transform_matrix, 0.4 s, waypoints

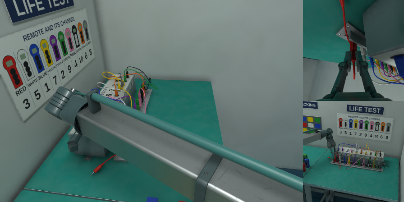R 604 770 80, 41 -41 -81, 70 72 -1, 11. Base. Camera 120 570 538, 83 15 -53, 15 -99 -4
matrix: -0.585 0.699 0.412 0.604 0.567 0.715 -0.408 0.770 -0.580 -0.005 -0.815 0.080; gripper: 0.011
base: 0.000 0.000 0.000

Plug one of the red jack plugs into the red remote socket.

matrix: -0.591 0.697 0.406 0.604 0.570 0.717 -0.401 0.770 -0.571 -0.006 -0.821 0.079; gripper: 0.021
